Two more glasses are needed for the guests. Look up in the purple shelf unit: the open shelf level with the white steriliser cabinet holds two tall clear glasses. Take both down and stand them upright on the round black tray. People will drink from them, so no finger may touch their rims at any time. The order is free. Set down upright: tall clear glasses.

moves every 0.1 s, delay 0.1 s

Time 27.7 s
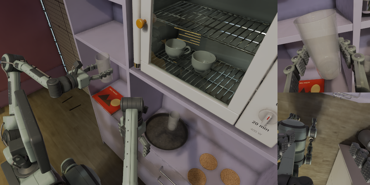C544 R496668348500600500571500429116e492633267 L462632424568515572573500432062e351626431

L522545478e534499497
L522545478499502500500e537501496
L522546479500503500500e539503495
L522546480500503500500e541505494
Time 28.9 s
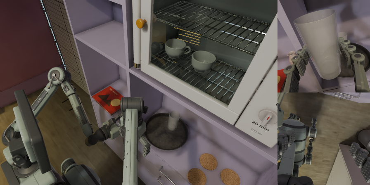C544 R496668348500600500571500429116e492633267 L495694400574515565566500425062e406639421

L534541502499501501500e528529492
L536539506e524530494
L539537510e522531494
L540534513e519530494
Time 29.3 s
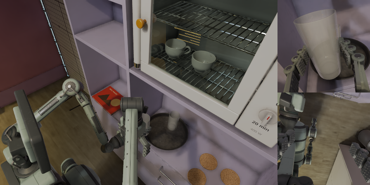C544 R496668348500600500571500429116e492633267 L511713402575515564565500424062e420652417

L540531517e516529494
L539527520500500500500e514528494
L537522521e512526494
L530516518e509521495
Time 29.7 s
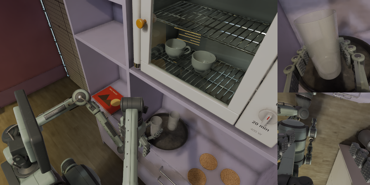C544 R496668348500600500571500429116e492633267 L529727409574515565566500425062e428666413

L522512515500500500500e506515495
L512505510e503509498
hold
hold
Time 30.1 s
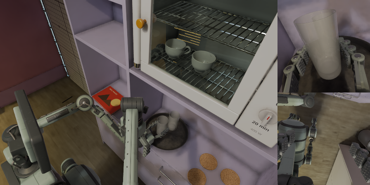C544 R496668348500600500571500429116e492633267 L537732414574515565566500425062e432674410

hold
L500509501500500501500
L500518500
L500516500
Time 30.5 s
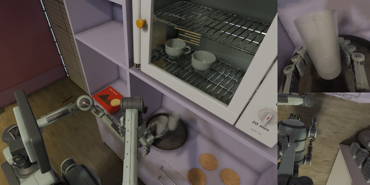C544 R496668348500600500571500429116e492633267 L537734414574516565566500425062e431675411

L500510500499500500528
hold
L499502500
hold
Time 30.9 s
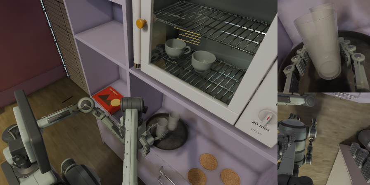C544 R496668348500600500571500429116e492633267 L537738414574516565566500425062e432678411

hold
hold
hold
hold
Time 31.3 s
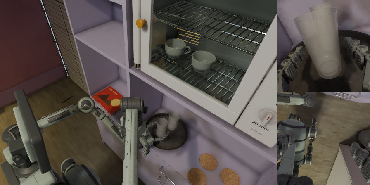C544 R496668348500600500571500429116e492633267 L537738414574516565566500425090e432678411

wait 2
L489498490
L476496479e499488499
L469493472
L466491469
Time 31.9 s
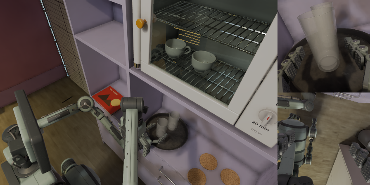C544 R496668348500600500571500429116e492633267 L532737410575517565566500424090e432676411

L465490470
L467489471e500488494
L473490475501499500500e501489493
L479492481e502494493
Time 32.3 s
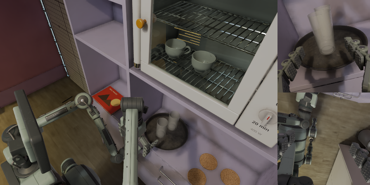C544 R496668348500600500571500429116e492633267 L516733397575517564565500424090e431670410

L488495490
hold
hold
L500500500
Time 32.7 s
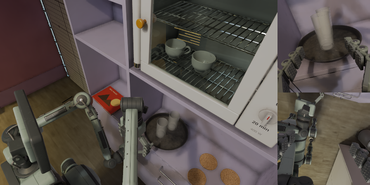C544 R496668348500600500571500429116e492633267 L510731391574516565566500425090e431668409

hold
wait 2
L500500499
hold
hold
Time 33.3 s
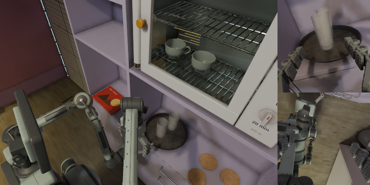C544 R496668348500600500571500429116e492633267 L510731391574516565566500425090e431668409

hold
hold
hold
hold
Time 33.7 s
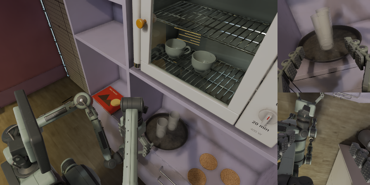C544 R496668348500600500571500429116e492633267 L510731391574516565566500425090e431668409

hold
hold
hold
hold
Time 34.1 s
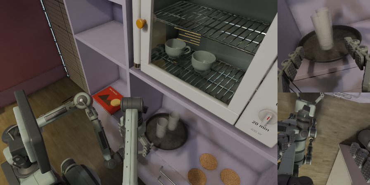C544 R496668348500600500571500429116e492633267 L510731391574516565566500425090e431668409

done
